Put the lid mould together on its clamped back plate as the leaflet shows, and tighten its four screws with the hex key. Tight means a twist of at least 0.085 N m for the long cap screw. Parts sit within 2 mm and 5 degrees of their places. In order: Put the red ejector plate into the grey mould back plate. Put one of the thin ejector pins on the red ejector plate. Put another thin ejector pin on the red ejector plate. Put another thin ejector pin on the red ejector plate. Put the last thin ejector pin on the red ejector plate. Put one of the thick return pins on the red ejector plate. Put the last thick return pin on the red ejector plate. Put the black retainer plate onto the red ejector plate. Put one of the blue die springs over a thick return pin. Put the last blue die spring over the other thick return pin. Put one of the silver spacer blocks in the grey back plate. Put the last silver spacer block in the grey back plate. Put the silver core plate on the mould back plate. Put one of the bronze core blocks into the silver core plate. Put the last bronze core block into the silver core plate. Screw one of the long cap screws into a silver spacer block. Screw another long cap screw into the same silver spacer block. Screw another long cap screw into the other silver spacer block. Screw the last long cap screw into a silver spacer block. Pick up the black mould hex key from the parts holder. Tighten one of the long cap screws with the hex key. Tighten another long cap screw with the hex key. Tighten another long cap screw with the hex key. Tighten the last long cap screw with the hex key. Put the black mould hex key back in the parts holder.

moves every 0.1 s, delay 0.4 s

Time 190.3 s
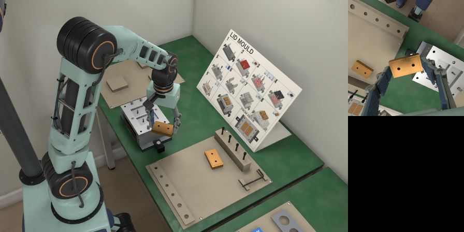C547 R491722458500600500404500528076e455597398

R485499523501482500500
R486499522501483500500
R485499522501483500500
R485498522501482500500
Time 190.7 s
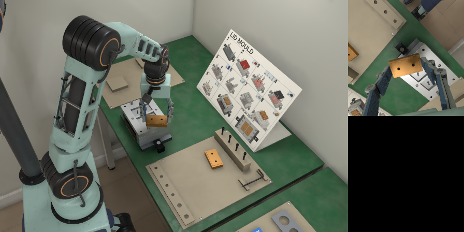C547 R484722467500600501400500501076e457599402

R484500523500483501500
R484501526500485500500
R484505524501488500500
R487508518501493500500
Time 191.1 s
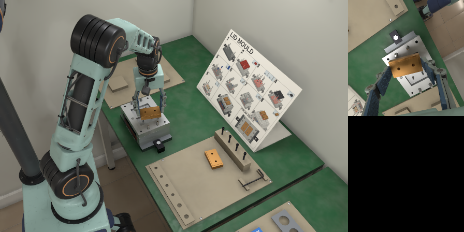C547 R478722477500600501403500474076e459601407

R493509510
R498508504
R500505500
hold
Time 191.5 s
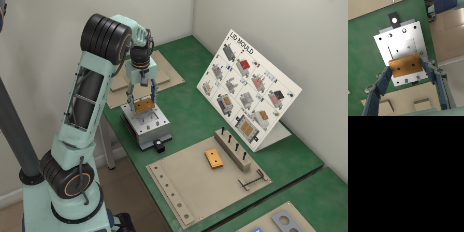C547 R470723488500600501412500453076e462605414

hold
hold
hold
hold
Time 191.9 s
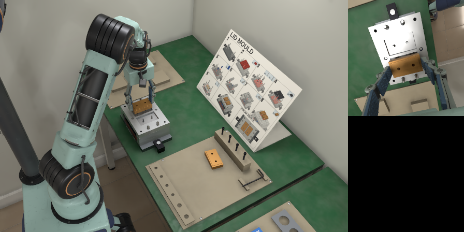C547 R469727490499600501413500451076e463607418

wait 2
R500499500499500499500
R500500501498500498500
R500502501497500498500
R500504499498500498500
R500504500499500498500
R500502500499500498500
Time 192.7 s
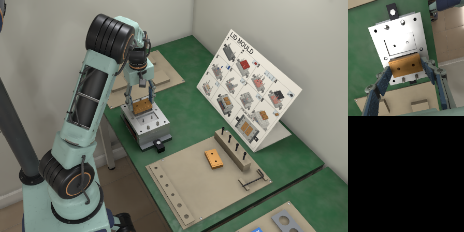C547 R469727490500600500413500451076e463607418

R500502500499500498500
R500502500
R499501500
R499499500
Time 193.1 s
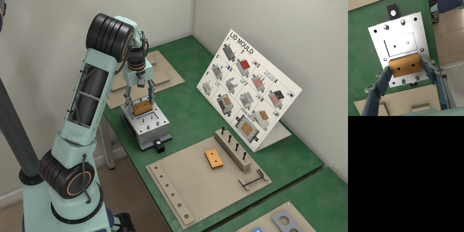C547 R469729491503600497413502451076e463609421

R498499500500500501500
R499499499501500503500
R500500499502500503500
R500500499502500502500
